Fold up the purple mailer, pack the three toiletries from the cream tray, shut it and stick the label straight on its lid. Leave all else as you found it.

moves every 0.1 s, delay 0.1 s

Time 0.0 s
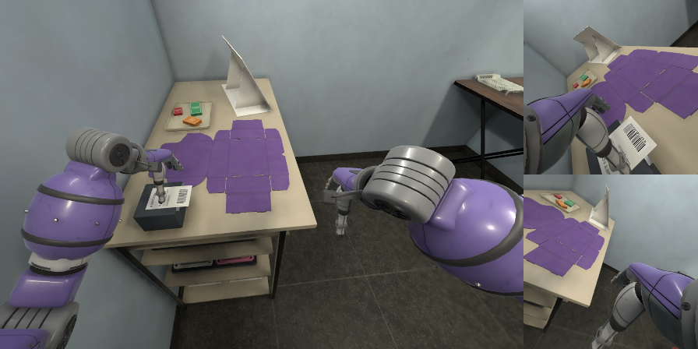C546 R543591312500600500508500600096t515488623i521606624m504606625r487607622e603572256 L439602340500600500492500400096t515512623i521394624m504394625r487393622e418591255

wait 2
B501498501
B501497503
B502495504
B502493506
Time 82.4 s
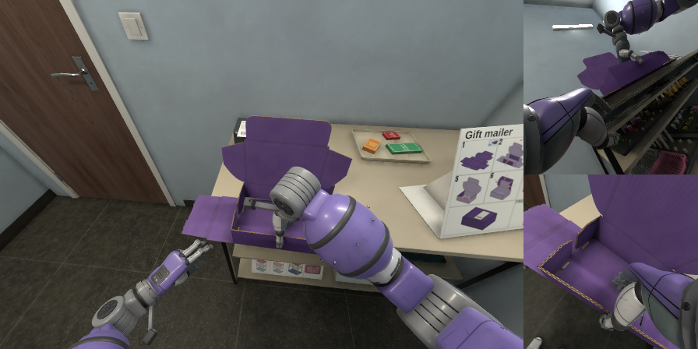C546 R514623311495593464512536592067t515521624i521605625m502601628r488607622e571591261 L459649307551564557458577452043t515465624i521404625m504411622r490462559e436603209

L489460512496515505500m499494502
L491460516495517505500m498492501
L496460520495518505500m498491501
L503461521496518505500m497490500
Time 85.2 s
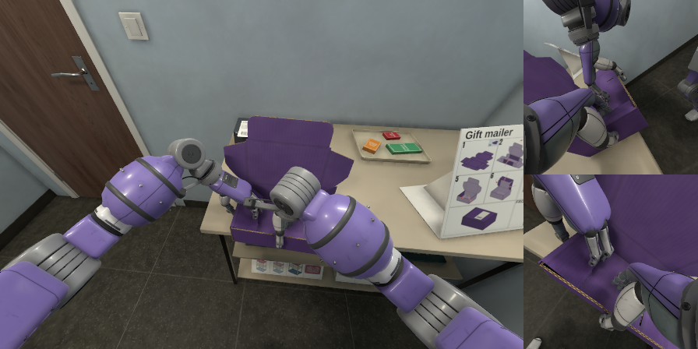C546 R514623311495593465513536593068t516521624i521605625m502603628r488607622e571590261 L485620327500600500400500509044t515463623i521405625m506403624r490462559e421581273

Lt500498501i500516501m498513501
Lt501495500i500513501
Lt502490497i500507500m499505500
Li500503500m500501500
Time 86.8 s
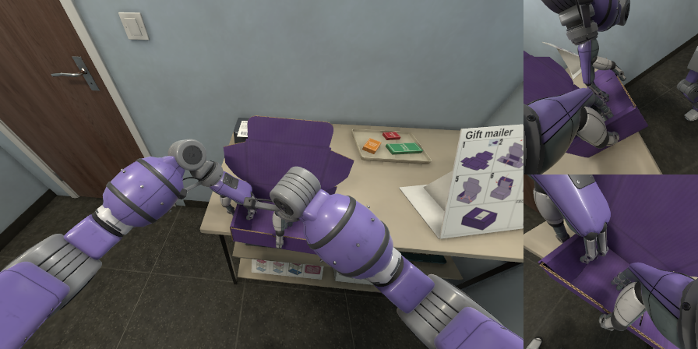C546 R514623311495593464513536593068t516521624i521605625m502603628r488607622e571590261 L486621327499600500400499509027t515465624i521424626m504422626r490462559e421581273

hold
Lt500500501i500510500m500511500
Lt500499500i501516497
Lt500496500m500509500
Lt501491498i500509497m500504500
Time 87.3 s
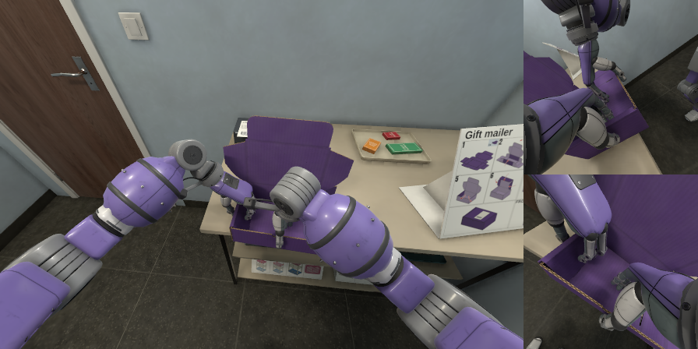C546 R514623311495593464512536593068t516521624i521605625m502603628r488607622e571590261 L486621327500600500400500509022t515468625i522433625m503430627r490462559e421582273

Lt502487496i499504499m500503500
Lm500505499
Lt502488496m500506499
hold
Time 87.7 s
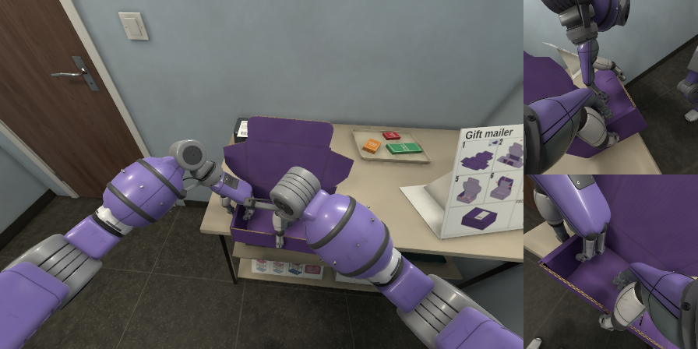C546 R514623311495593464513536593068t516521624i521605625m502603628r488607622e571590261 L486621327500600500400500509017t514466624i522435625m503433627r490462559e421582273

hold
Lt501498500i500509499m501511499
Li499513496m501512497
Lt502495500
Lt503491498i499509497
Lt503486496i500507498
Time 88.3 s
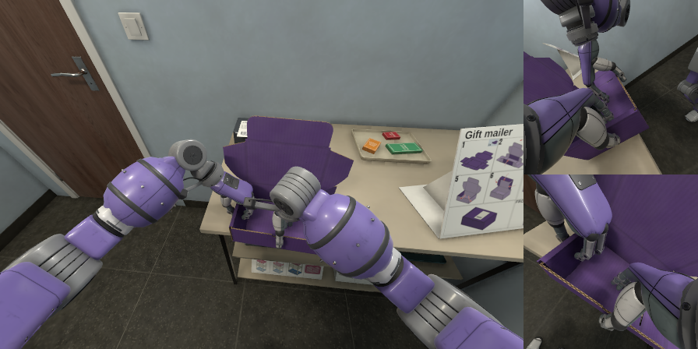C546 R514623311495593464512536593068t516521624i521605625m502603628r488607622e571590261 L486621327500600500400500509016t514470626i522440624m504438627r490462559e421582273

Lt503483495
Lt503482494
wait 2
L500498500
L500496500
Rt498502500 L500496501
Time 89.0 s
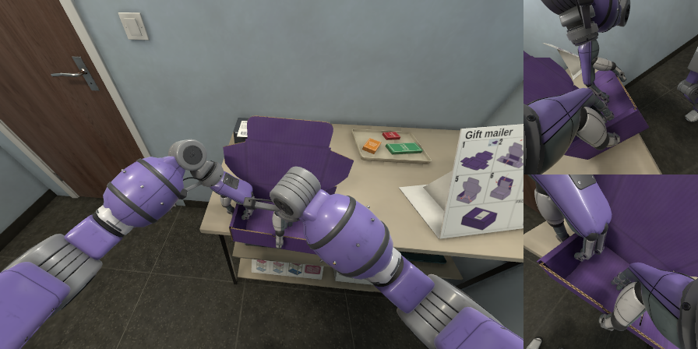C546 R514623311495593464513536593068t516521624i521605625m502602628r488607622e571590261 L486621327500600499400500509015t515468625i522439624m504437627r490462559e421582273

Rt497502500 L500496501
Rt495503499
Rt495503499
Rt495503499 Lt500496499i499507500m500505498
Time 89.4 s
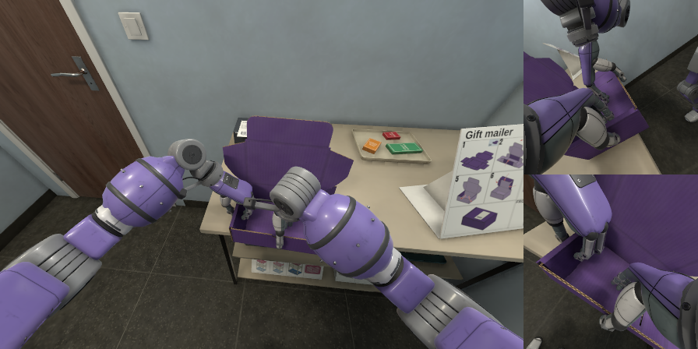C546 R514623311495593464513536593068t513521624i521605625m502602628r488607622e571590261 L486620327500600499400500509015t515468625i522439625m504437627r490462559e421581273

Lt499493498i498515494m501515493
Lt499490498
L500500501500500500500t499485496
Lt500480494m500510495
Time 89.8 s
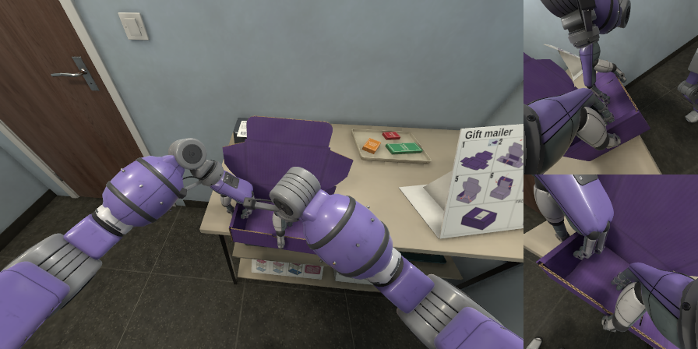C546 R514623311495593464512536593068t511521624i521605625m502602628r488607622e571590261 L486620327500600500400500509013t515470626i521443623m504442626r490462559e421581273

Lt500475492m500509496
Lt501471489
hold
hold
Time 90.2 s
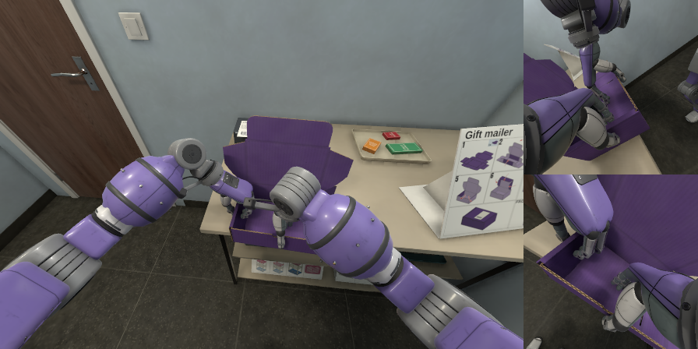C546 R514623311495593464513536593067t510521624i521605625m502602628r488607622e571590261 L486620327501600500400501509012t514468625i521443624m504441626r490462559e421581273

hold
Lt501500500i499513495m500507498
Lt500502500i499515493m501515492
hold
Lt500498498
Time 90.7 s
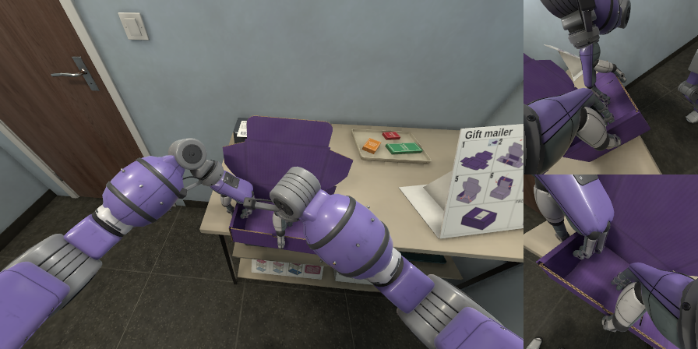C546 R514623311495593465512536593067t510521624i521605625m503602628r488607622e571591261 L487619327501600500400501509013t515473626i521446622m504444625r490462559e421581273

Lt500493498
Lt500489497i499511495
Lt500485497i499511494m500511494
hold
hold
